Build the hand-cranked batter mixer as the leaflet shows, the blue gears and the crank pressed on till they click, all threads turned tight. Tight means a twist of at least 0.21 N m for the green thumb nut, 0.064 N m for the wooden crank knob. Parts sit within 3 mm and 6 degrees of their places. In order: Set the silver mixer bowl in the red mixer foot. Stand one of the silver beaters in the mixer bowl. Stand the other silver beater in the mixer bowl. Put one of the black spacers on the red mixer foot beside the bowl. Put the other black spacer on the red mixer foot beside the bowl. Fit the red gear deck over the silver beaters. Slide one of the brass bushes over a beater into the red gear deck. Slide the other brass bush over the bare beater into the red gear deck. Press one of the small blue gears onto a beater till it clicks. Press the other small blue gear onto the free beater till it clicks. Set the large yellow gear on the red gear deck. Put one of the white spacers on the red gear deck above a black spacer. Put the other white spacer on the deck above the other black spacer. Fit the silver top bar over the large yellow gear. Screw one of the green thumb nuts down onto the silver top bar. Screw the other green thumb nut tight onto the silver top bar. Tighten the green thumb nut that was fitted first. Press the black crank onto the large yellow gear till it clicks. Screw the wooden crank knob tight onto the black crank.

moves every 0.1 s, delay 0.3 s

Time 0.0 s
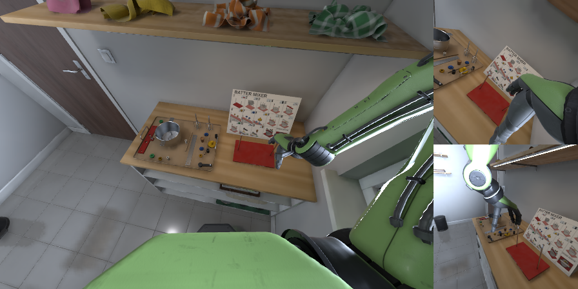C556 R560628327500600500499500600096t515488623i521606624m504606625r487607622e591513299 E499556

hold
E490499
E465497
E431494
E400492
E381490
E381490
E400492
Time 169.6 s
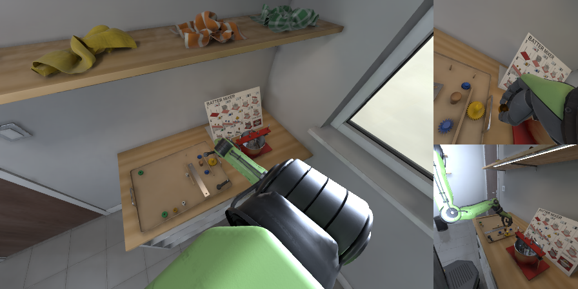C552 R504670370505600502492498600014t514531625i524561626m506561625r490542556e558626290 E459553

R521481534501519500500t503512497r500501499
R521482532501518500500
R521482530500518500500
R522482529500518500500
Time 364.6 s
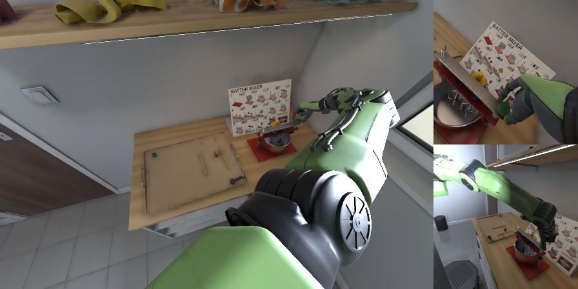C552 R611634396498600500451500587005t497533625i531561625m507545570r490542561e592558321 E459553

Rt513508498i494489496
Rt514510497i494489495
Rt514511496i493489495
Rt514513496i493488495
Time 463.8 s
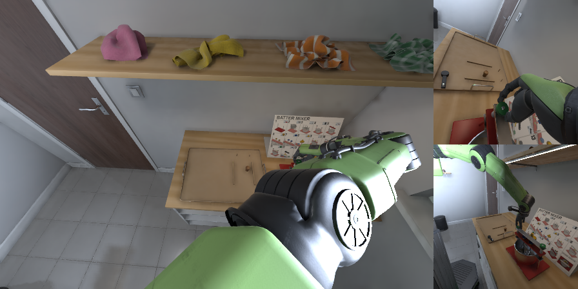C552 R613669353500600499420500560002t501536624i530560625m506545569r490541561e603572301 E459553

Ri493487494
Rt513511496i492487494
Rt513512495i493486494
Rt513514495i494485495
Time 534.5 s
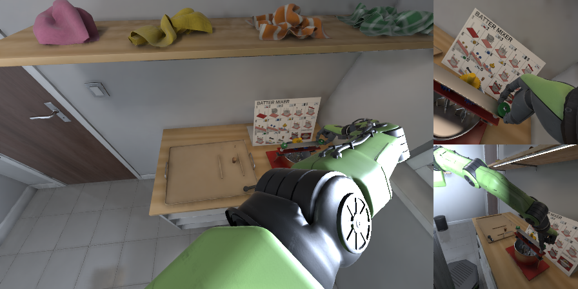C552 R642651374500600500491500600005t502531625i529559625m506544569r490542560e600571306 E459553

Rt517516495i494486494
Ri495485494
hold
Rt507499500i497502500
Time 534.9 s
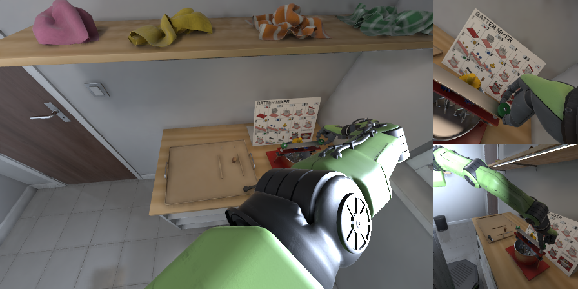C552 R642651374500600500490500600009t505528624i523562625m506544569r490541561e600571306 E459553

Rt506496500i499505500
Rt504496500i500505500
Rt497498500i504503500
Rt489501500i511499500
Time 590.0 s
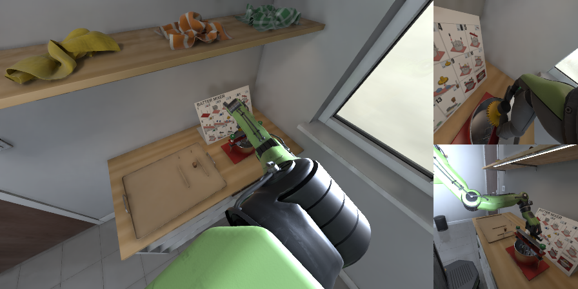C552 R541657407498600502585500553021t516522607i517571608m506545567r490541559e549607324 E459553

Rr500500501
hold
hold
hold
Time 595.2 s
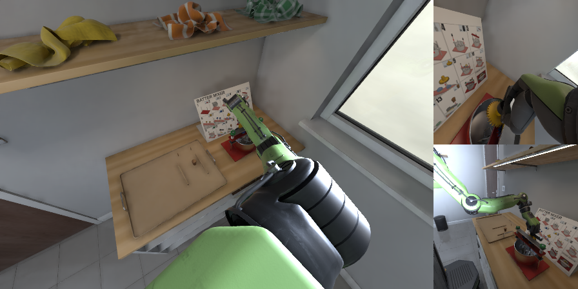C552 R541650410500600503583498555000t517541604i520551606m506545562r490543556e550606327 E459553

R501491500e498482499
R500489499t505524482e499486500
Rt505524481i505478481
R500498498t505523482i505479482
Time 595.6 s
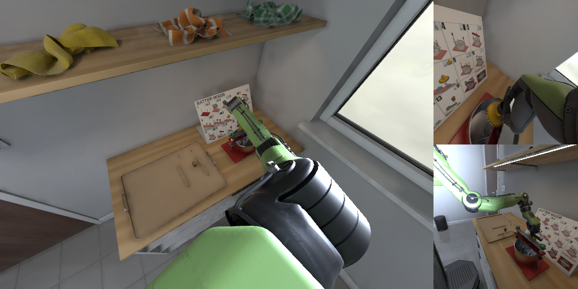C553 R541655407500600500583500555000t517541606i519550607m506545562r490543556e549607324 E459553

Rt504522483i505480483m500500501
Rt504522484i504480484
R499500501i505480483r500500501
Rt504520485i504482485m500500499r500501500
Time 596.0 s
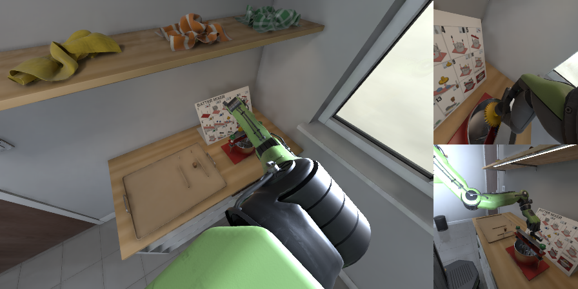C552 R541655407500600500583500556000t517541606i520550607m506545562r490543556e549607324 E459553

Rt503515489i503486489m500501497r500501498
Rt503511491i503489492
Rt502508493i502492494m500501497r499501498
Rt501504496i501497497m500501498r499501498
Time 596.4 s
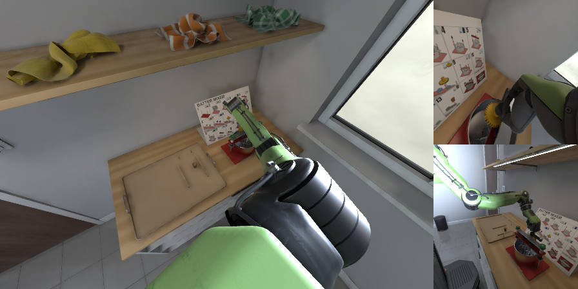C552 R541655407500600500583500556000t517541606i519550607m506545563r490543556e549606324 E459553

R500494499500501500500t500499499i500501500
R499484499500504500500i500502500m500499503r500499502
R498481500500503500500m500498505r501499504
R496487499499499499500i501500500m500498506r501498505
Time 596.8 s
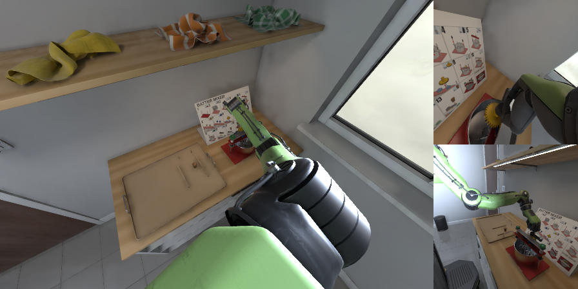C552 R541655407500600500583500555000t517540605i520551606m507546559r489544554e549606324 E459553

R496495499499497499500t502510494i503491494m500499505r500499504
R497498499t504519486i505483486
R499500500500499500500t504520485i505483486m500501498r500501498
Rt503516489i504487490m500500497
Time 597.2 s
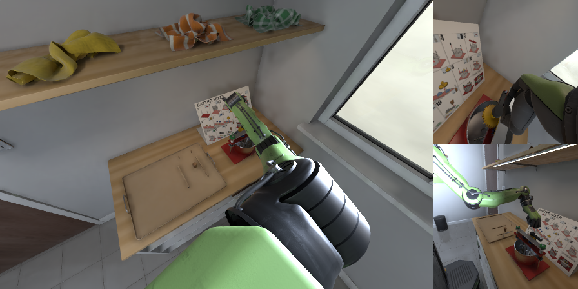C552 R540649407501600499584500554000t517539605i520552607m507544564r490542558e549605325 E459553

Rt502509493i503492495m500500498
Rt502507496i502495499m500500499
Rt501497508i499506512m500500501
Rt500477519i496533522m500499505r500499503
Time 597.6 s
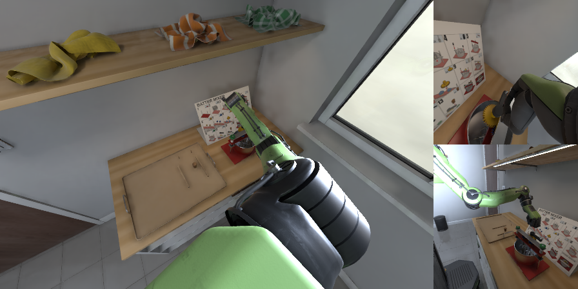C552 R540649407501600499583500555000t517541604i520551606m507544564r490543557e549605325 E459553

Rt497454519i496552516m500500506r500498506
Rt497454510i496546503m500500506r500498508
Rt499467499i499524496m500500506r500498507
Rt499485496i499509497m500500505r500499504
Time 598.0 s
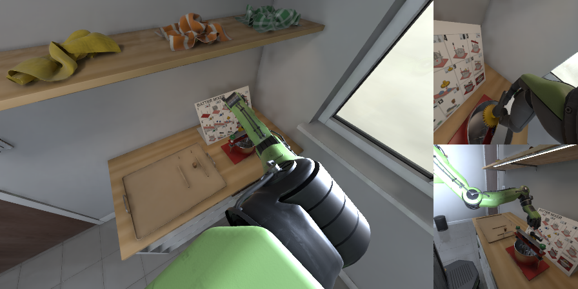C552 R540649407501600499583500555014t518528619i518571625m507544566r490542558e549605325 E459553

Rr500500502
Rt499498500
hold
R498499499500499500500t500511502i499490502
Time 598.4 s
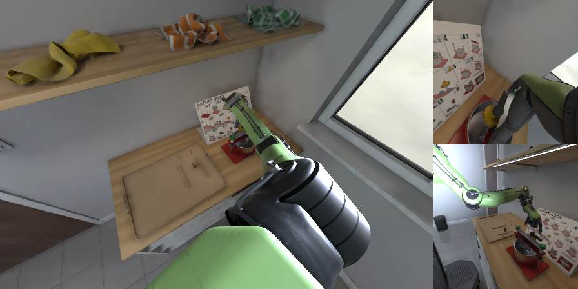C552 R540649407501600499583500555073t515487623i516606623m507544574r490540566e549605325 E459553

R492498497499496499500t500513502i499481502
R485496494498491499500t501513502i500482502
R477497491497487499500t500510501i500486501
R472498489496484499500i500487500
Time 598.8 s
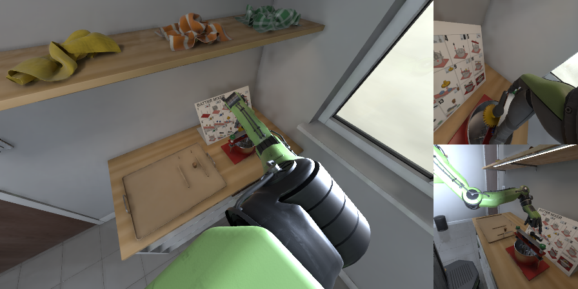C552 R539649407501600499583500556067t514490623i515601624m507544574r490540566e549605325 E459553

R468500487496482499500i500489500
R466501486497481500500t500502498i500496500
R465502485498482500500t500507499i500497500
R465504484498482501500t500510500i500498500
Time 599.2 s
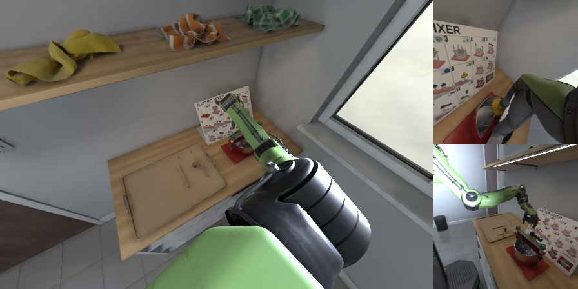C552 R530648403503600495570501571043t515504626i515581626m507544574r490540566e548608323 E459553

R465504483498482501500t500511500
R464505482498481501500t500504500i500494499
R464505481499481501500t501517498i502480496m500500498r500500498
R464505480500482502500t500503500i500501500m500499500r500500499
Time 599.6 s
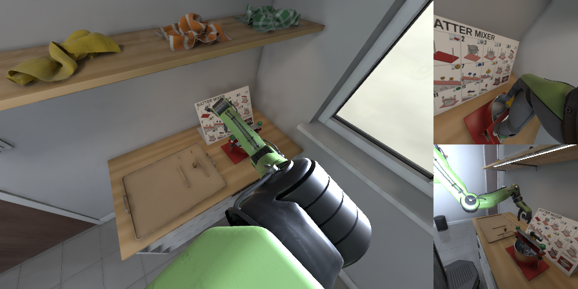C552 R516649397504600493550504587034t515511625i515576626m507544574r490540566e545612319 E459553

R464506479500482502500t500501500r500500501
R464507478500482502500r500500501
R463507478500482503500
R463508477500482503500
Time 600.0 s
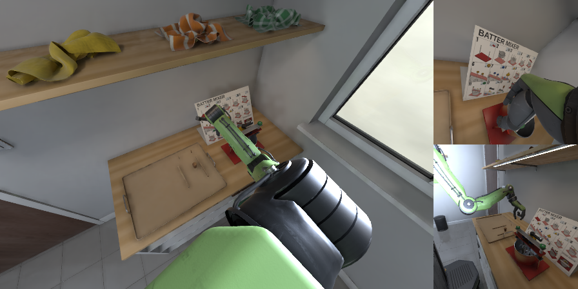C552 R502650389505600493525506597019t515522624i516568625m507543573r490540565e542618314 E459553

R463508476501481503500
R463508475501481503500
R464509475501482503500
R465508476501483503500
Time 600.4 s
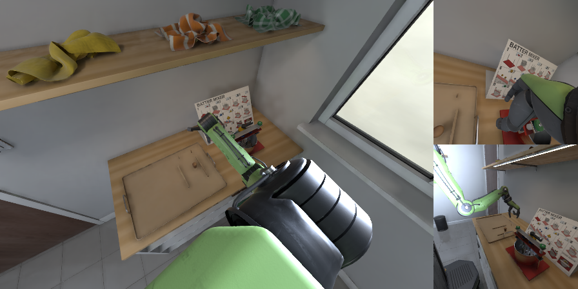C552 R488653380503600494499506600026t515518624i515575625m507543574r490540566e537623307 E459553

R469509478501485503500
R473509480502487502500
R479509484502489501500
R484508487502490500500
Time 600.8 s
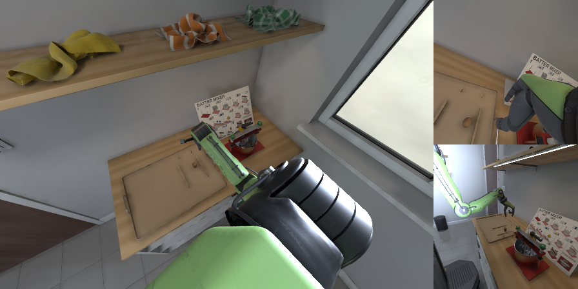C552 R474657370501600497474503597026t515518624i515575625m507543574r490540566e531628298 E459553

R490507491501493500500
R493505494501495500500
R496503496
R498501498500499500500
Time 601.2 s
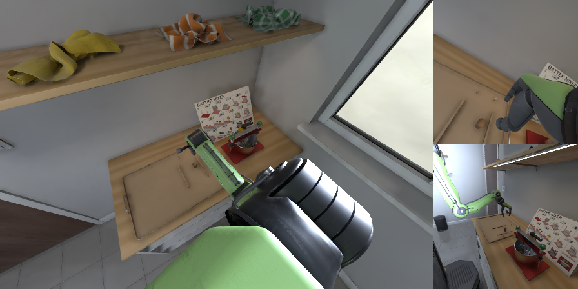C552 R466660364500600499459501591026t515518624i515575625m507543574r490540566e526630292 E459553

hold
hold
R500502500
R500507500e500507500
R500515500e500516500
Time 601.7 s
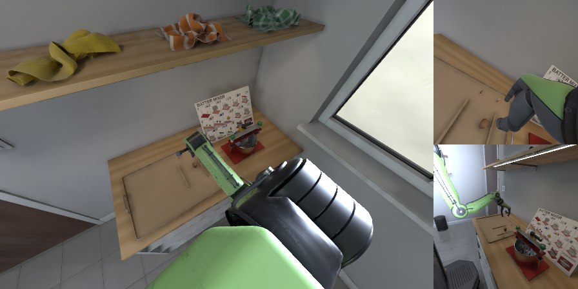C552 R465661363500600500456500590026t515518624i515575625m507543574r490540566e526631290 E459553

R500523500e500522500
R500528500e501523499
R500527500e501523499
R500525500e500523499
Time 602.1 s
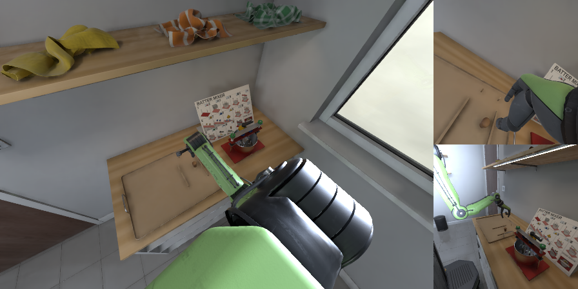C552 R465662363500600500456500590026t515518624i515575625m507543574r490540566e526630290 E459553

R500521500e500522500
R500520500e500522500
R500522500e500522500
R500522500e500522500
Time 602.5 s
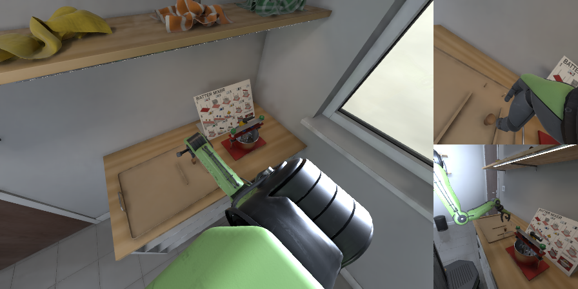C552 R465663363500600499456500590026t515518624i515575625m507543574r490540566e526630290 E459553

R500518500e500521501
R500511500e499518502
hold
hold
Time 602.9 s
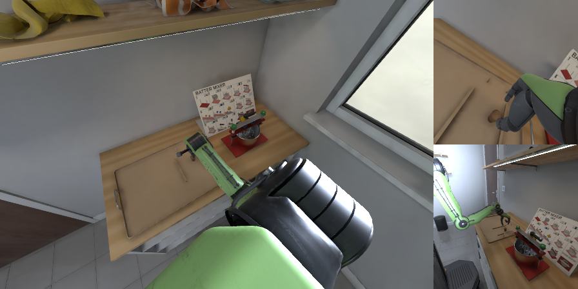C552 R465663363500600499456500590026t515518624i515575625m507543574r490540566e526630290 E459553

hold
hold
hold
R501509500
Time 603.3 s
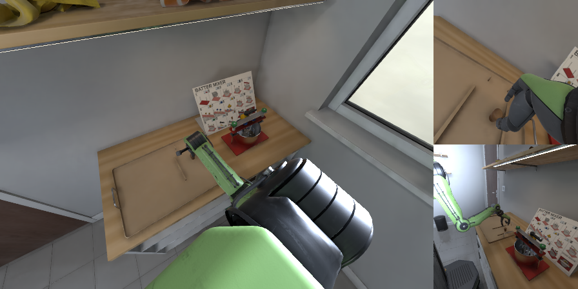C552 R465661363500600500457500590026t515518624i515575625m507543574r490540566e526631290 E459553

R502517501500499500500
R502521501
R501519501500499500500
R500516500500499500500
R500512500
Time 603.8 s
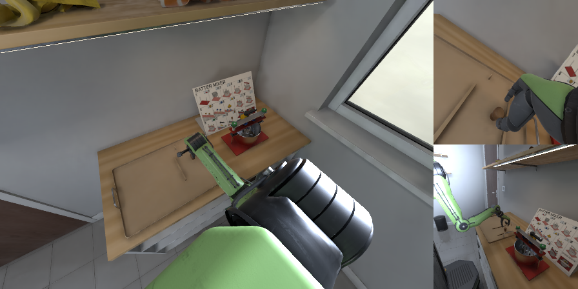C552 R465664363500600500456500590026t515518624i515575625m507543574r490540566e526631289 E459553

hold
R500502499
hold
R500500500t500506500i500495500
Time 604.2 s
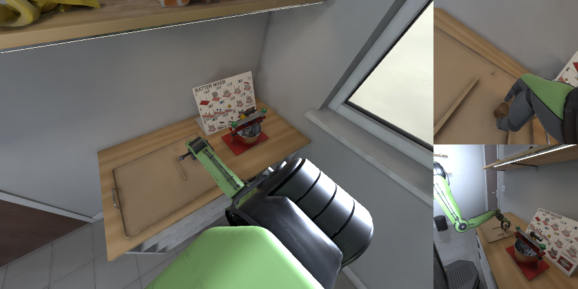C552 R465671363500600500455500589026t515518624i515575625m507543574r490540566e527631288 E459553

hold
Ri500495500
Rt500504500i500495500
Rt500504500i500495500
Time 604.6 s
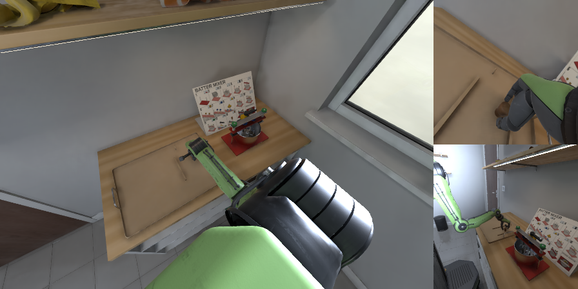C552 R465671363500600500455500589022t515521624i515573625m507543574r490540566e527631288 E459553

Rt500504500i500495500
Rt500504500i500495500
Rt500502499i500497499
Rt501507498i501492498m500500498r500500498
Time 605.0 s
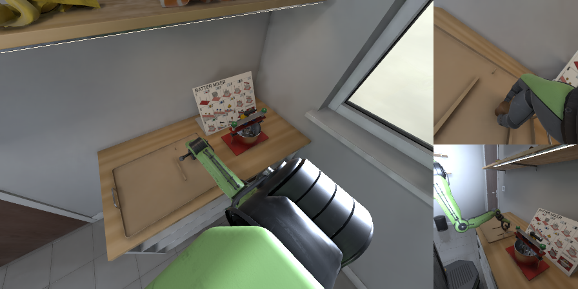C552 R465671363500600500455500589014t515526624i515568626m507543574r490540566e527631288 E459553

Rt501513496i502487496m500500497r500500497
Rt501515496i502487496m500500497r500500497
Ri502486496m500500497r500500497
Rm500500497r500500497
Rm500500497r500500497
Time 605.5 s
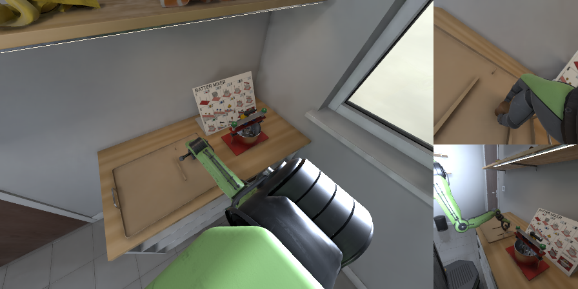C552 R465671363500600500455500589012t515527624i515565625m507543572r490540564e527631288 E459553

Rm500500497r500500497
R499492500
R499478501501500500500m500500497r500501497
R499466502501501500500
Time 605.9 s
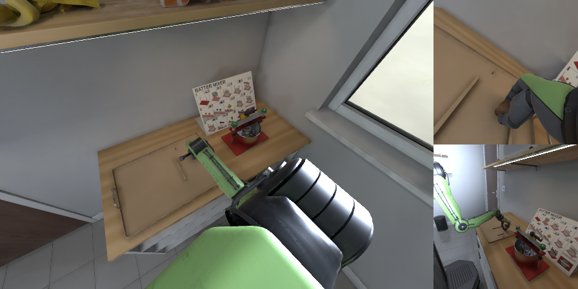C552 R465671363500600500455500589011t515528624i515565625m507543569r490540561e527631288 E459553

R499461501501502500500
R499461500m500501498r500501499
R499466500500502500500
R500473499
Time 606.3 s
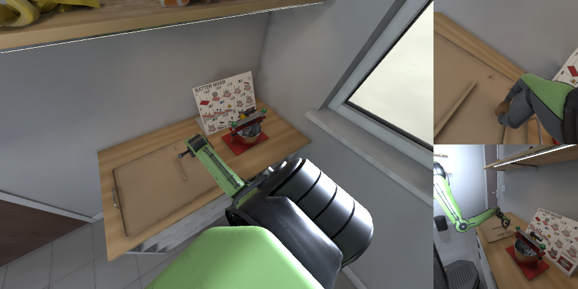C552 R465664364500600501456499590011t515528624i515565625m507543565r490541557e526631290 E459553

R501480498499502500500m500501499r500501499
R504480501501503500500
R510476507504504501500
R518470514507506502500
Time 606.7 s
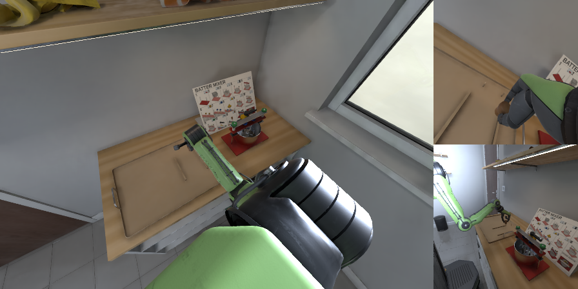C552 R465650364500600501458499591012t515528624i515565625m507544563r490542556e524630293 E459553

R527466519510509503500
R535467522511510503500
R540472524512510502500
R544477525513509501500
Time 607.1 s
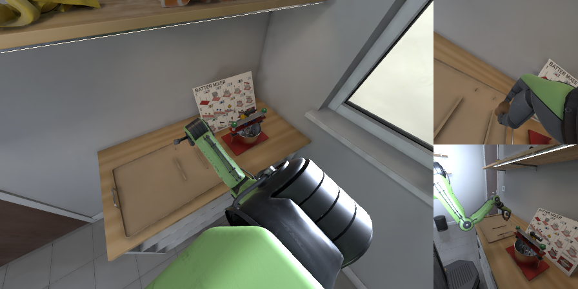C552 R469640367498600506463494593012t515528624i515565625m507545563r490543556e527628297 E459553

R547481526514508500500
R548484525514506499500
R549486526514503497500
R547489526513500496500
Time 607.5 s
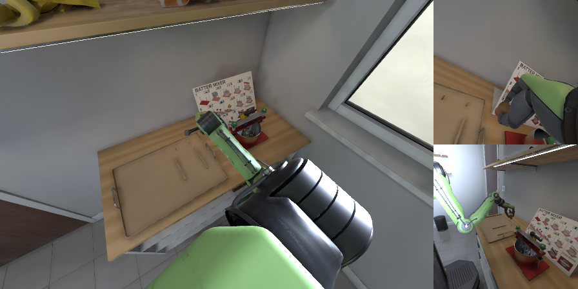C552 R484628377497597523477477594012t515528624i515565625m507545563r490543556e544623304 E459553

R545491527512497495500
R540493527510494495500
R534495528508491495500
R527498527505489495500
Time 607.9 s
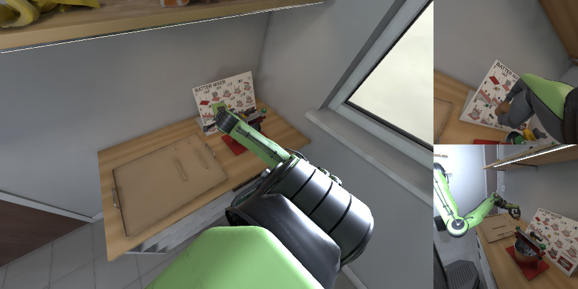C552 R504623388502591542481459589012t515528624i515565625m507545563r490543556e570609309 E459553

R521500525503488496500
R516502522501487497500
R514502520500487498500
R512502518498487498500
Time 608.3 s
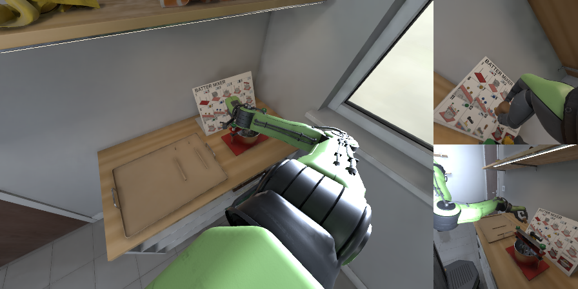C552 R518621400502585552468451581012t515528624i515565625m507545563r490543556e588584315 E459553

R512501515497486499500e500470510
R512501513497486499500e498474508
R513499511496487499500
R513499508495487499500
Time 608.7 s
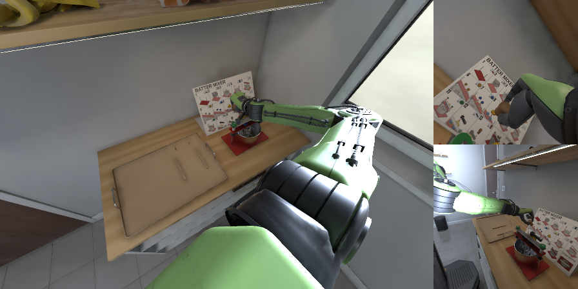C552 R524621408496585552452453574012t515528624i515565625m507545563r490543556e591567320 E459553

R513497507494487499500
R515496505494487499500
R516494504493487499500
R518492502493488499500
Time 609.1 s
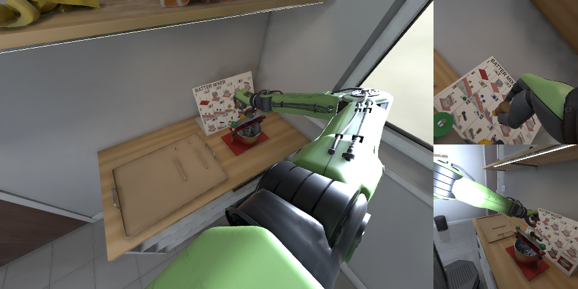C552 R529622413488588546438457566012t515528624i515565625m507545563r490543556e590557323 E459553

R520489501492489498500
R525487502491491498500
R531485503490494497500
R535484506489499496500
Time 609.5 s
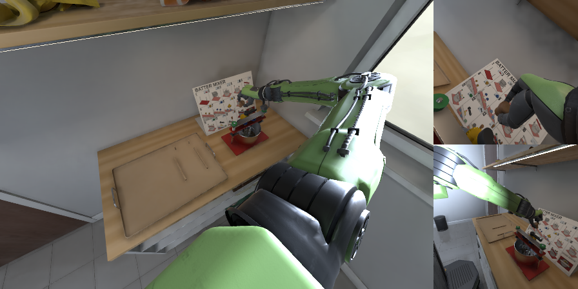C552 R535619414482592534426464557012t515528624i515565625m507545563r490543556e587549326 E459553

R536486510488505493500
R529490511488509491500
R516496508489508491500
R503501504490506492500
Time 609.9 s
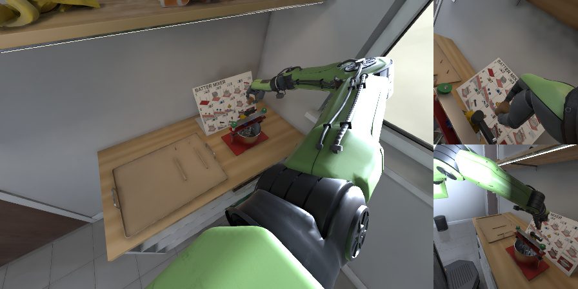C552 R548614415483596520420474554012t515528624i515565625m507545563r490543556e583543330 E459553

R495506500491503493500
R493509498494503495500
R495512498497504497500
R499510499499504499500
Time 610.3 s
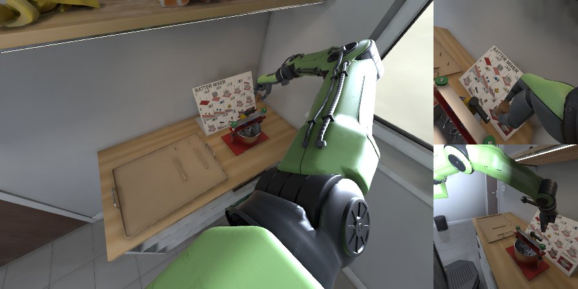C552 R556612418495600506425493565012t515528624i515565625m507545563r490543556e574538335 E459553

R500505500
hold
hold
hold
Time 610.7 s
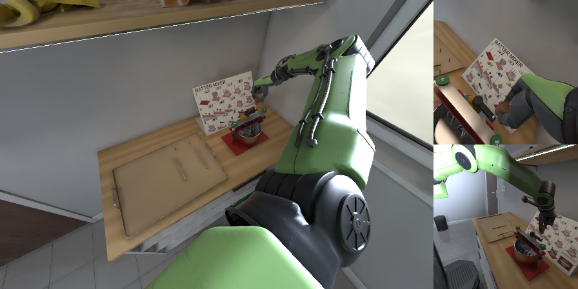C552 R554616417500600500428500569012t515528624i515565625m507545563r490543556e570537337 E459553

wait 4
R501503500500502499500
R502507500499504499500
R501509500499505499500
R500507500500504499500
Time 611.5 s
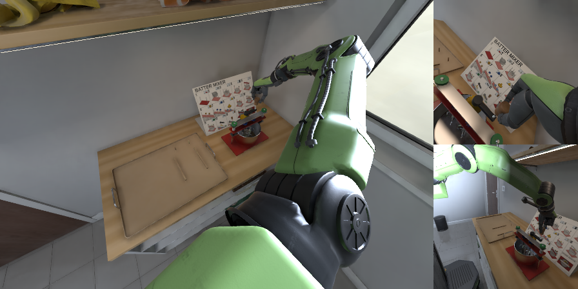C552 R554616417500600500428500569012t515528624i515565625m507545563r490543556e570537337 E459553

hold
R500501500500501500500
hold
hold
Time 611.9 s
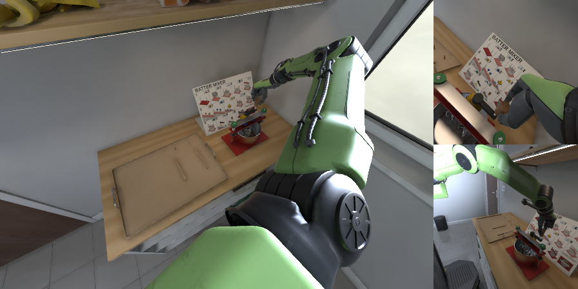C552 R555619417502600499432502573012t515528624i515565625m507545563r490543556e570538337 E459553

R500504500500503500500
R501508499500505500500
R501509499500506500500
R500507499500505500500
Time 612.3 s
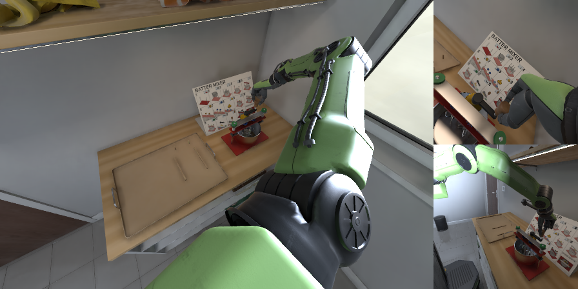C552 R555620417502600499433502574012t515528624i515565625m507545563r490543556e570538338 E459553

hold
R499501500
hold
hold
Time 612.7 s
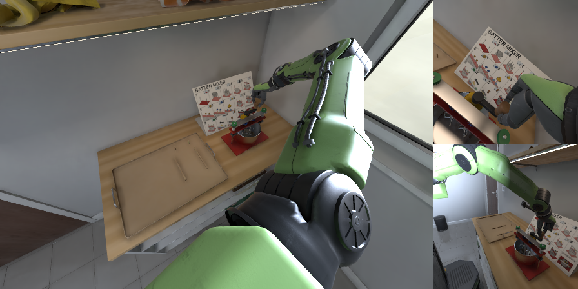C552 R555623417501600498438502578012t515528624i515565625m507545563r490543556e570539337 E459553

R499499500
R498500501501501499500
R498502502501503499500
R498503502500504500500
hold
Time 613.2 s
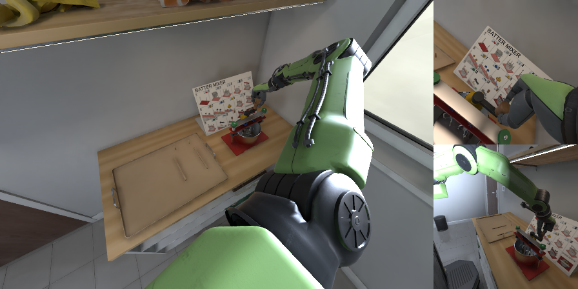C552 R555623417501600499439502579012t515528624i515565625m507545563r490543556e570539338 E459553

R500501500
hold
hold
Rm500500501
